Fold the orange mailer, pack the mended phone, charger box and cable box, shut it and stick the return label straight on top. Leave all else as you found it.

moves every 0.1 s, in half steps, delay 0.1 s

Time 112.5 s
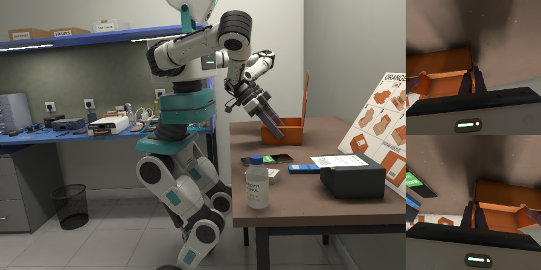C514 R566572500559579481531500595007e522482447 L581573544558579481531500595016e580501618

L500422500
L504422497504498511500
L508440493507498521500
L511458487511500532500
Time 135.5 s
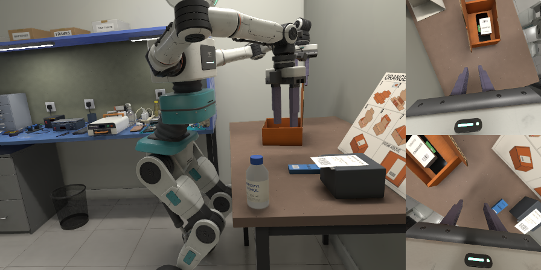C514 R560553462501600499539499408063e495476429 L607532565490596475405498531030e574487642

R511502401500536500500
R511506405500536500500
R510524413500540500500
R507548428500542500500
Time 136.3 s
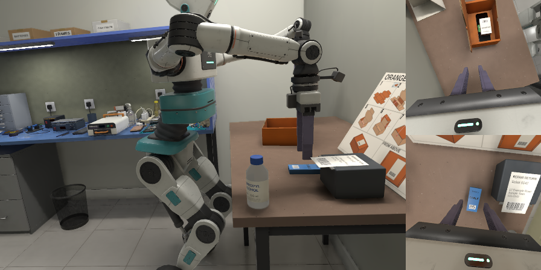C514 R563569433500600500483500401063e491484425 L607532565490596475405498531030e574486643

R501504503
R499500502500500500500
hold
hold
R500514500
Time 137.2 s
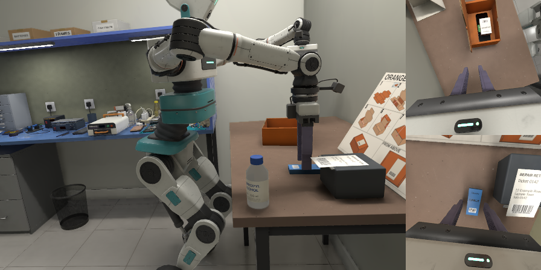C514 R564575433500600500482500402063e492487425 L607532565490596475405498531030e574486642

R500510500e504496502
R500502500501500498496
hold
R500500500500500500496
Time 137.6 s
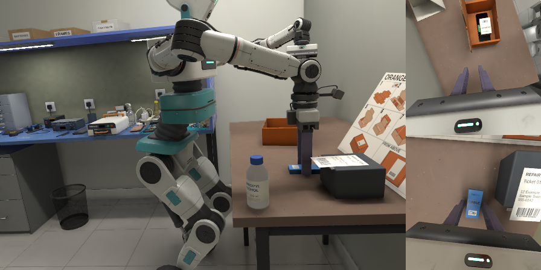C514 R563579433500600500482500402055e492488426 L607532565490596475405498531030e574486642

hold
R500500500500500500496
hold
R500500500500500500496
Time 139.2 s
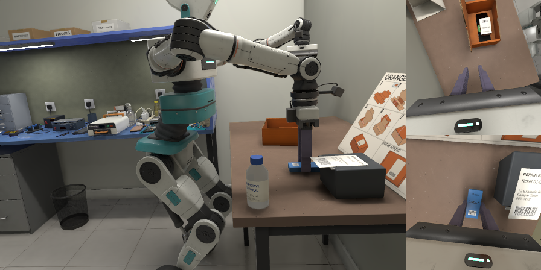C514 R564576433500600500482500402039e492487425 L607532565490596475405498531030e574486643

R498412504499470502500
R496410521499460502500
R496422543497456501500
R493450568497458501500
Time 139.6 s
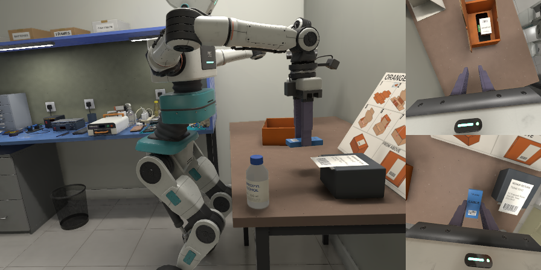C514 R563557436501600499506499400039e489481425 L607532565490596475405498531030e574486642

R489480589500462500500e513482509
R489496598500464500500e517482511
R490500600500464500500
R490500600500464500500
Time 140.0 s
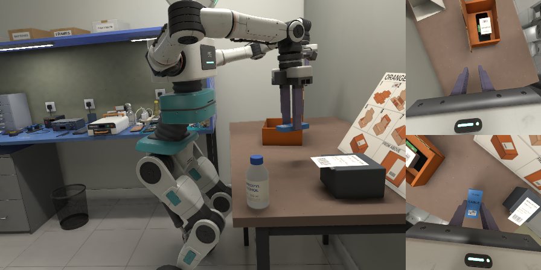C514 R561553453501600498532498405039e491477427 L607532565490596475405498531030e574487642

R489500598502464501500
R489500598502464501500
R491500598500466500500
R495502600500466500500e552484535
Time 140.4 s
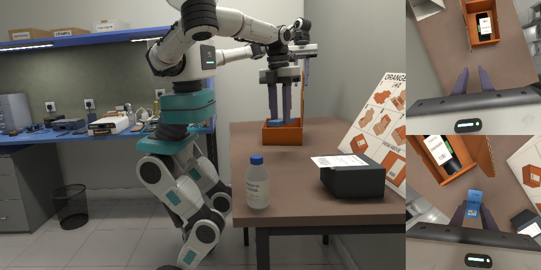C514 R559553475501600498557497418039e499475431 L607532565490596475405498531030e574486642

R500502598500464500500e556484541
R510504597501464498500e559492547
R521506597501464498500e564498556
R529506595501464498500e565500563
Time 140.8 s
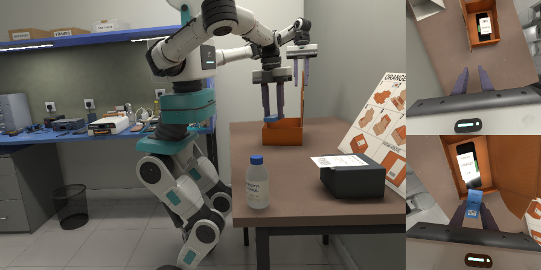C514 R560554500503600497579496439039e512472441 L607532565490596475405498531030e574486642

R532510592501464498500
R533516586501464498500
R530518575501468498500
R517512546501480498500
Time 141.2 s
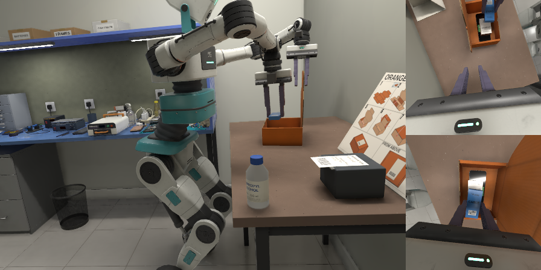C514 R567556520504600498593496463039e526473455 L607532565490596475405498531030e574486642

R507504517501492498500
R503500504
hold
hold
hold
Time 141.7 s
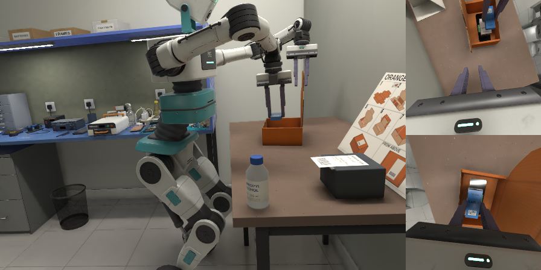C514 R568557524505600499595495469039e529475460 L607532565490596475405498531030e574486642

R502520496
R506540496
R508548497
R505546498
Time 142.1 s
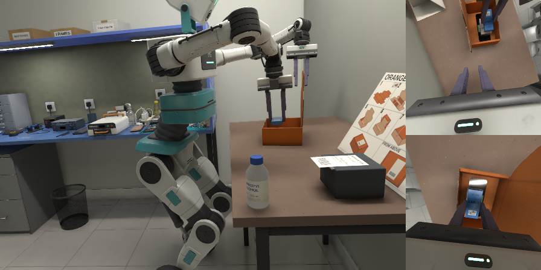C514 R569563523504600499595495469039e530477460 L607532565490596475405498531030e574487642

R503534499
R500524500500500500510
R500512500500500500509
hold
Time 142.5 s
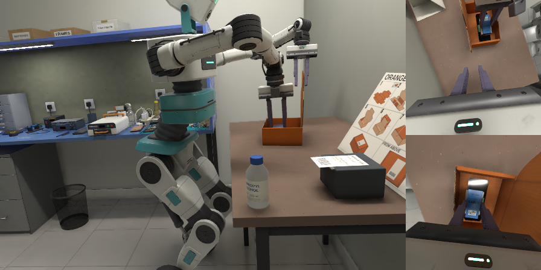C514 R570570523504600498595495469039e532482461 L607532565490596475405498531030e574486642

hold
hold
hold
hold
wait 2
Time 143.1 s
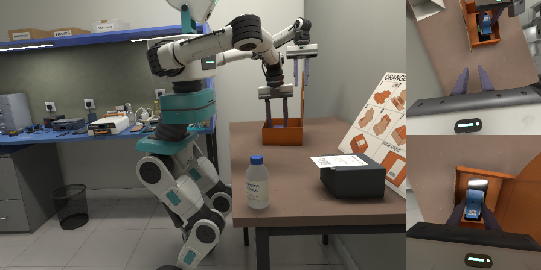C514 R570570523504600499595495469048e532482461 L607532565490596475405498531030e574486642

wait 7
R500452500 L500500500500500500505
R500406500e485448495
R498394508510500498500e477448484
R495404520520500496500 L497502496
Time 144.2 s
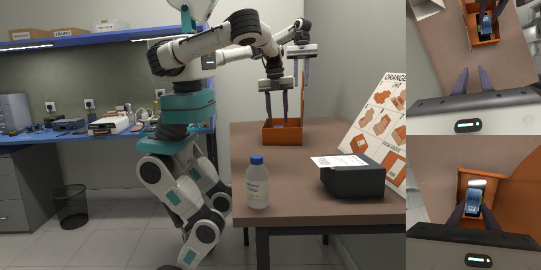C514 R570560523505600499595495469048e530476460 L607532565490596475405498531031e574486642

R491410527528498494500 L491504473
R489412535535498493512 L483506449
R489414535537500494500 L479508438
R493414532535500493500 L480512441
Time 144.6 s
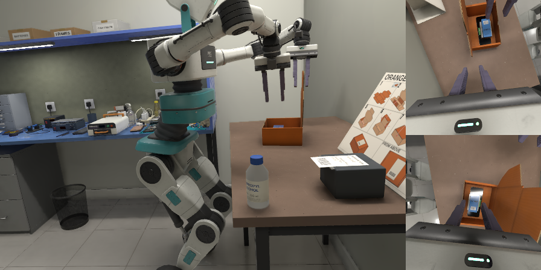C514 R568539529509598519595497469048e523471452 L605533559490596475405498531035e575486639

R512414521528498494500 L484526452
R534414504519500498500 L487536464
R555418489509500500500 L494528481
R569424483 L498510495498498499465
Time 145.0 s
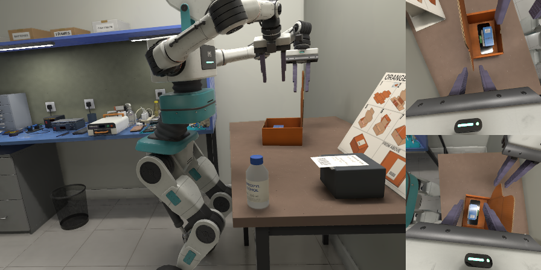C514 R570519533513591539595500469060e518471447 L601538548490596475405498531035e578488632

R581448476e523484538
R586474471e527492540
R557496479e517500524
R521514495
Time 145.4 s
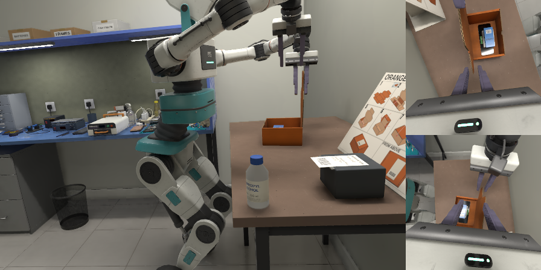C514 R587507528512591540595501470060e523468455 L601539548490596474405499530016e577489632

R500532500
R492540503
R479530505
R466514510
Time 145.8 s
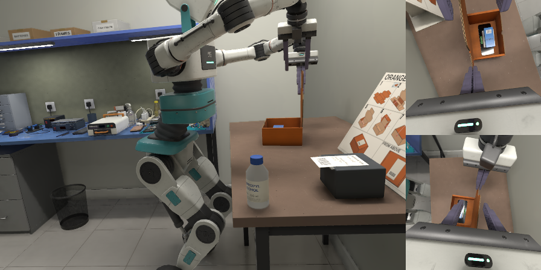C514 R589513528513591540595500469060e524470455 L601539548490596474405499530002e577489632

R459512511
R458520513
R462534513 L503498499501500503500
R471544510
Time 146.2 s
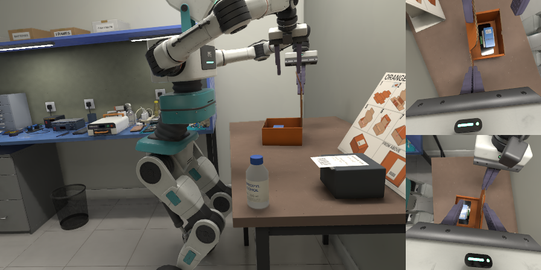C514 R581516530515591540595498469061e521471450 L600539548491596474405500531002e577489633

R479548505
R487548504
R497546501
R504534497
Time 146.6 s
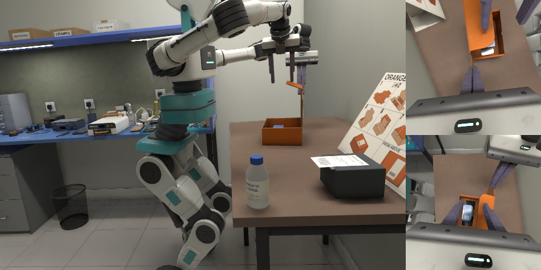C514 R577524532514591540595499469060e520474447 L601539547490596474405498531002e578489632

R504496497
R504460493500500500486
R512446466
R519452436e479482485
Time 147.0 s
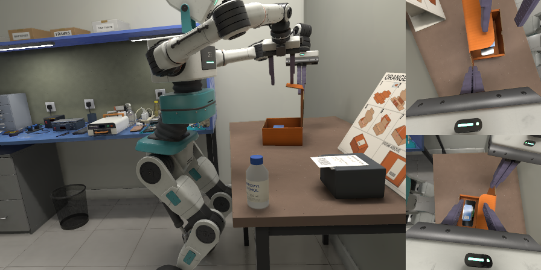C514 R577525532513591540595500469060e520474447 L601539547490596474405498530002e578489632

R515470416502500501500
R506490407
R501504404502500501500
R498508405504500500500
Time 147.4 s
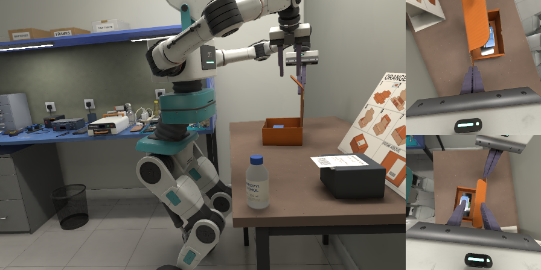C514 R580517514513590541595500469045e513474441 L601539547490596474405498531002e578489632

R495508406
R495510406502500501500
R497510407502502501500
R497514411504500500500
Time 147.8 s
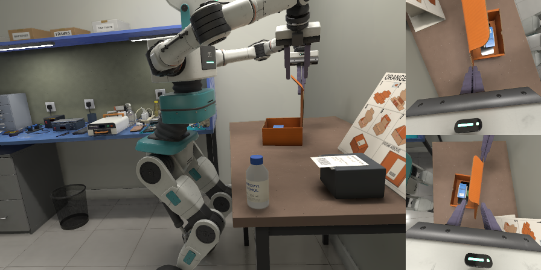C514 R579518493513589544595501469045e504479433 L601539547490596475405498531002e578489632

R498536432513500497500
R500560460521500493500e460544473
R503574486527500491500
R501574503529502490500
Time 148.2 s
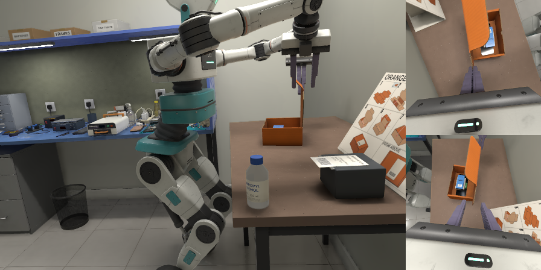C514 R579526478515584552595502469045e496486427 L601539547490596474405498531002e578489632

R501550507519502494500
R501520503508500497500
hold
hold
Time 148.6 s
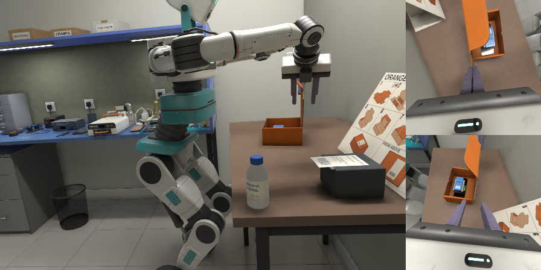C514 R579537478519574564595502469045e492495425 L601539547490596475405498531002e578489632

hold
R503518517
R506534532500502500500
R506536532
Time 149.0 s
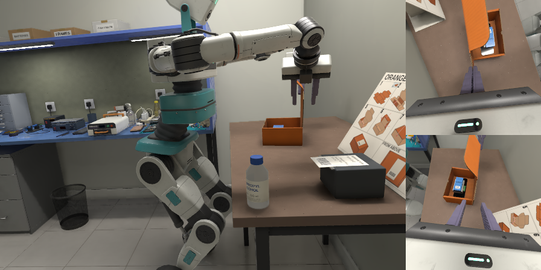C514 R579539480520574564595502469045e492495425 L601539547490596475405498531002e578489632

R506526523500500500460
R504514511500500500460
R501504503500500500460
R500500500
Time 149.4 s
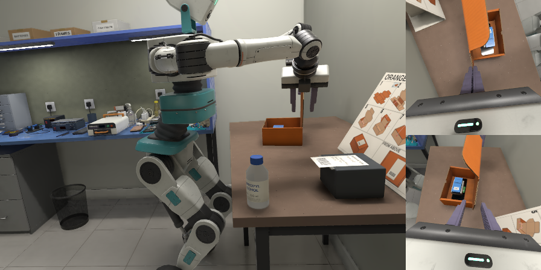C514 R581545485520574564595502469045e494498426 L601539547490596474405498531002e578489632

R500500500
R500500500500500500475
hold
hold
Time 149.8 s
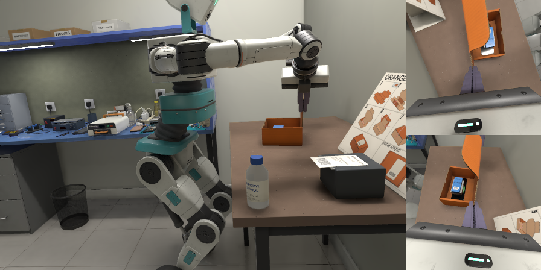C514 R581545485520574564595502469002e494498426 L601539547490596474405498531002e578489632

hold
hold
hold
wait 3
R500500500500502500500 L500500500500496500500
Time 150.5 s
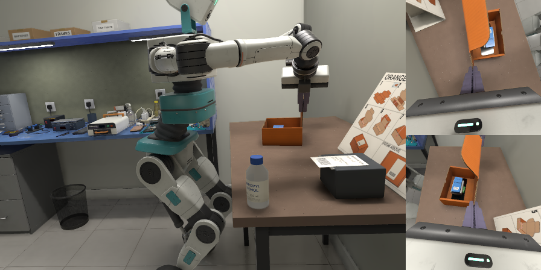C514 R581545485520574564595502469001e494498426 L601539547490596474405498531002e578489632

R499500502500516500500 L497500501500484500500
R498500504498530499500 L497498501500472500500
R497500505498536499500 L496498500500466500500
R497500505498536499500 L496498500500464500500e494490517
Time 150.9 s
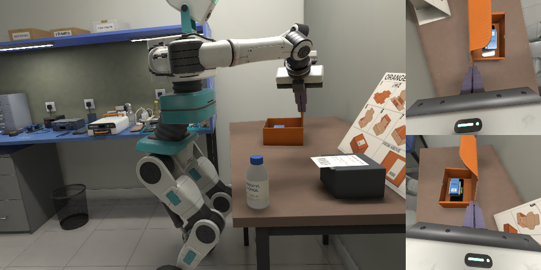C514 R580545485529574560589502454001e490497424 L601539548494596473401499517002e577489634

R497502505498536499500 L494498499498464499500
R497502505497536496500 L492500498499462497500
R496502507497536496500 L493500496497462496500
R497502510499536497500e482486496 L495500497497464496500
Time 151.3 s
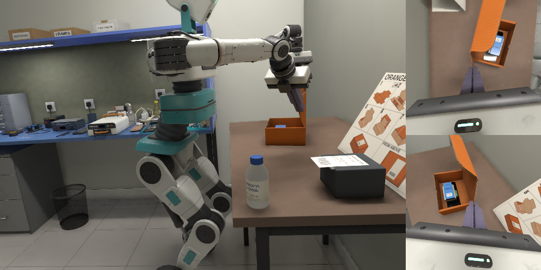C514 R580545487544574550575500434001e481495422 L599539547502596473400500492002e576487637

R499504511499536497500e490486497 L496500496497464496500
R499504511499536497500e500490500 L494500495497464496500
R501504512499536497500 L492500494496464498500
R504504511500536496500 L495500493496464498500
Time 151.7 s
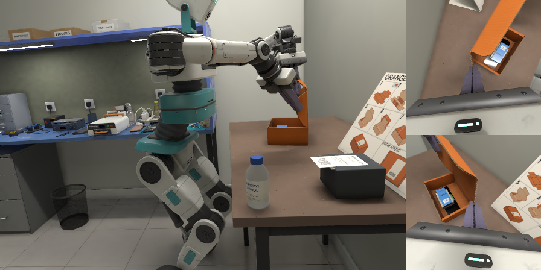C514 R579545489560572533551497414001e478493421 L598540547514595473408503462002e575485638

R503506513498536495500 L495502493496464496500
R503506513499536493500 L493504492495464493500
R503508513500536491500 L491504491494464495500
R504508513500536491500 L494504490492464494500
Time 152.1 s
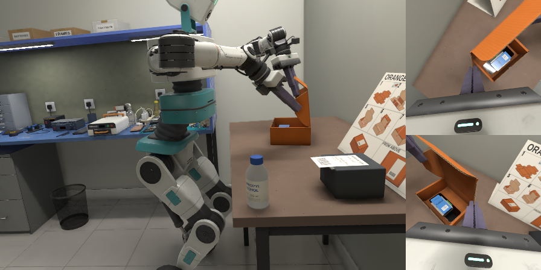C514 R579545492571568515525495403001e484494422 L596540545526594476422506438002e576484636

R506508514502536492500 L494504490492464494500e504490484
R507508513502534492500 L494504490492464494500
R507508513502534492500e575518537 L495504488491466496500
R509510513503536490500 L497504487489466495500
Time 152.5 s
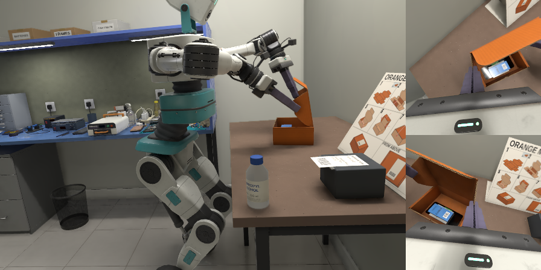C514 R580546495578563495497495400001e498500428 L595541543537591480442505418002e577483632

R512510513503534490500 L497504487489468495500
R510510512503530490500 L497504487490470493500
R508512511504528488500e556518550 L496506489489472490500
R505514512502524483500e555496552 L496510491487476487500
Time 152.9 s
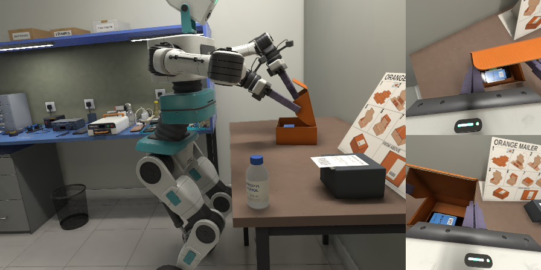C514 R582548498579556476472499404001e514505439 L594542540547587484465502407002e578483626

R502518510497514479500e555454552 L495514497487486480500
R497522510494504477500e562402564 L492518503490496475500
R498524504492500476500e565388590 L489520504491500473500
R503522499491500478500e557418606 L495520502492502476500
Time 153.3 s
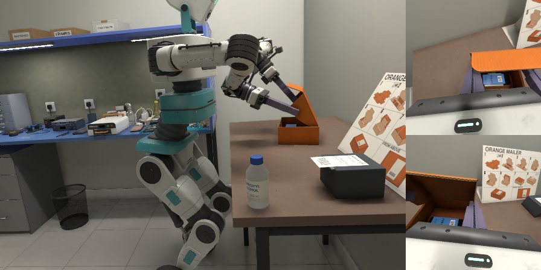C514 R582551500586539467463503407001e527495452 L593546540562576481474498404002e579485622

R504522496490498479500e543456597 L497518501494504477500
R504520496491498482500e532482588 L499516502495504479500
R504514497495498488500e520492559 L498512499497504487500
R504510497497500496500e508498529 L500506500500502496500
